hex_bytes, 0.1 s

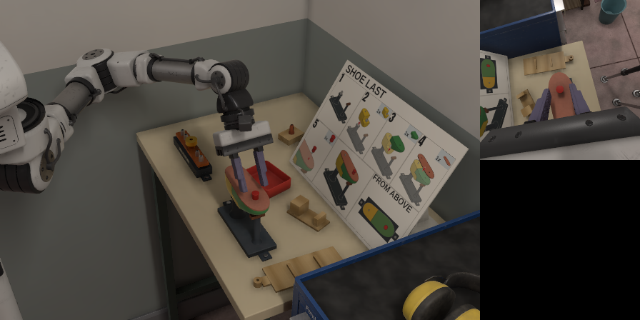R 23 769 970, 22 86 -45, -90 1 -43, 36. Base. Camera 930, 0 59 81, 100 1 0

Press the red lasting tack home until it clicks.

84D7FD753800800800ABB800800800
